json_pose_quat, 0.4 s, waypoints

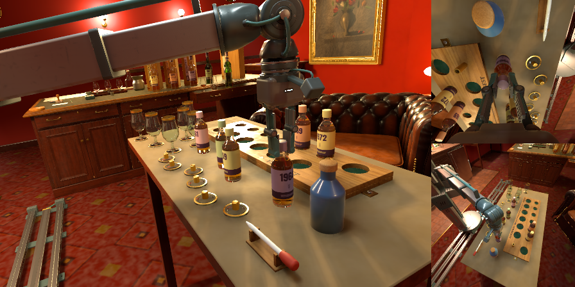R 213 -802 123, 0 0 -100, -54 84 0, 20. Base. Camera -310 -791 309, 93 21 -31, 19 -98 -9
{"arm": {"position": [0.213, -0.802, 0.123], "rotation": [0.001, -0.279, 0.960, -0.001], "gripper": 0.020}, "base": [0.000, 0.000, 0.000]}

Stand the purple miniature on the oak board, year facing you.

{"arm": {"position": [0.216, -0.802, 0.135], "rotation": [-0.003, -0.278, 0.961, -0.003], "gripper": 0.000}}
